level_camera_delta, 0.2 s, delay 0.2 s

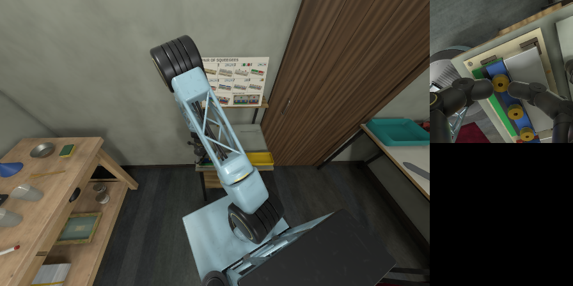R -90 888 568, 0 100 -1, 43 1 90, 17, tips 0 -22 159, 30 94 176, 0 18 161, -30 95 176. Camera 936, 0 78 63, 100 0 0

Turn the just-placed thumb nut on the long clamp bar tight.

R500499500500499500502t500499500i500500500m500501500r500501500
